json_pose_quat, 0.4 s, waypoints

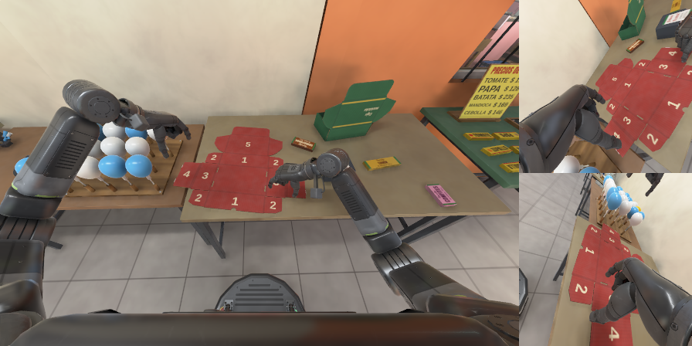R 429 -84 96, 3 8 -100, 37 93 9, 54, tips 15 -1 125, 16 92 126, 6 43 74, -10 40 66, -21 39 60. L 493 261 260, 2 -3 -100, -85 53 -4, 54, tips 15 1 125, 15 -93 126, 6 -43 74, -10 -40 66, -21 -39 60. Base. Head 0 50. Camera 77 1 633, 63 0 -78, 0 -100 0
{"right": {"position": [0.429, -0.084, 0.096], "rotation": [0.008, 0.188, 0.981, 0.043], "gripper": 0.054, "thumb": [0.015, -0.001, 0.125], "index": [0.016, 0.092, 0.126], "middle": [0.006, 0.043, 0.074], "ring": [-0.010, 0.040, 0.066], "little": [-0.021, 0.039, 0.060]}, "left": {"position": [0.493, 0.261, 0.260], "rotation": [0.002, -0.485, 0.874, -0.021], "gripper": 0.054, "thumb": [0.015, 0.001, 0.125], "index": [0.015, -0.093, 0.126], "middle": [0.006, -0.043, 0.074], "ring": [-0.010, -0.040, 0.066], "little": [-0.021, -0.039, 0.060]}, "base": [0.000, 0.000, 0.000], "head": [-0.001, 0.873]}

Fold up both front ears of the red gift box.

{"right": {"position": [0.429, -0.083, 0.076], "gripper": 0.045, "thumb": [0.015, 0.005, 0.121], "index": [0.015, 0.085, 0.118]}, "left": {"position": [0.480, 0.261, 0.217], "rotation": [0.000, -0.364, 0.931, -0.027], "gripper": 0.047, "thumb": [0.015, -0.004, 0.123], "index": [0.015, -0.087, 0.121]}, "head": [0.001, 0.870]}
